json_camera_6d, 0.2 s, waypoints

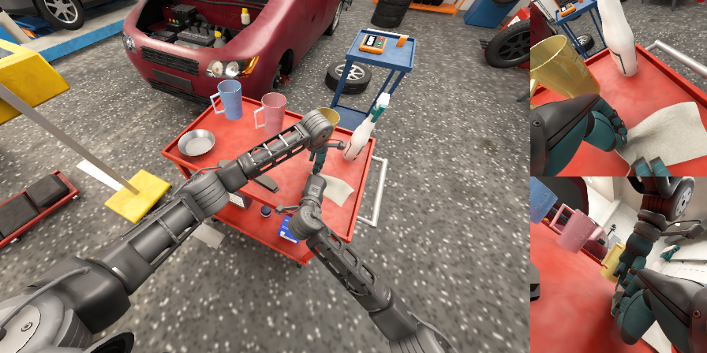R 172 35 670, 22 6 97, 35 -94 -2, 0, tips 21 45 80, 17 48 124, 6 44 75, -10 40 67. L 198 -26 683, -4 82 58, -46 50 -74, 0, tips 17 -40 124, 24 -51 125, 6 -51 125, -10 -41 62. Camera 1445, 0 -54 -84
{"right": {"position": [0.172, 0.035, 0.670], "rotation": [-0.912, -0.341, 0.227, 0.346, -0.938, -0.017], "gripper": 0.000, "thumb": [0.021, 0.045, 0.080], "index": [0.017, 0.048, 0.124], "middle": [0.006, 0.044, 0.075], "ring": [-0.010, 0.040, 0.067]}, "left": {"position": [0.198, -0.026, 0.683], "rotation": [0.888, 0.292, -0.357, -0.459, 0.497, -0.736], "gripper": 0.000, "thumb": [0.017, -0.040, 0.124], "index": [0.024, -0.051, 0.125], "middle": [0.006, -0.051, 0.125], "ring": [-0.010, -0.041, 0.062]}}

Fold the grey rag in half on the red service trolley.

{"right": {"position": [0.168, 0.035, 0.672], "rotation": [-0.912, -0.340, 0.228, 0.346, -0.938, -0.015], "gripper": 0.000, "thumb": [0.022, 0.044, 0.080], "index": [0.017, 0.048, 0.125], "middle": [0.006, 0.044, 0.074], "ring": [-0.010, 0.040, 0.067]}, "left": {"position": [0.198, -0.026, 0.683], "rotation": [0.888, 0.292, -0.357, -0.459, 0.497, -0.736], "gripper": 0.000, "thumb": [0.015, -0.042, 0.124], "index": [0.023, -0.050, 0.125], "middle": [0.007, -0.051, 0.125], "ring": [-0.010, -0.041, 0.062]}}
